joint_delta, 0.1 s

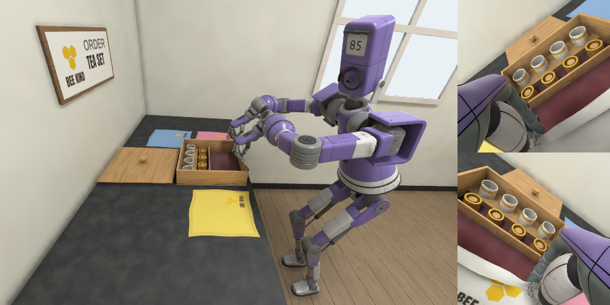R joints 78 62 -49 118 49 -77 49, 524 -252 135, -1 0 -100, 100 -1 -1, 0, tips 11 46 122, 17 57 126, 4 59 123, -12 53 122. L joints 110 12 -89 100 46 -89 87, 524 -69 134, -1 1 -100, -100 0 1, 0, tips 12 -44 122, 21 -52 126, 3 -55 124, -13 -48 122. Torso joints 410. Base. Camera 723 815 648, -13 -86 -49, -99 10 10

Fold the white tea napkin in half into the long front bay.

R501471492451483517479500t507523488i503480492m501498499r500500500 L488493497449486535473500t506476489i498520491m501505498r500500500
